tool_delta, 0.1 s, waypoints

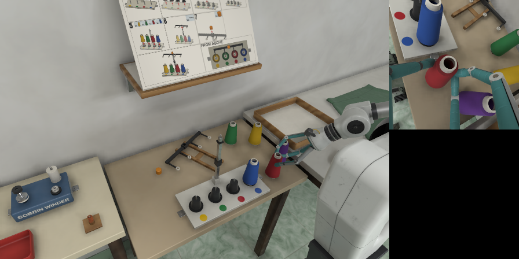R 340 699 704, -65 73 19, 28 0 96, 24, tips 0 -45 199, 4 3 198, -4 4 198. Camera 787, 1 63 78, 100 -2 0

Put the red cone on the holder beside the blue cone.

R527466484524502494509t500520496i476486488m524485487
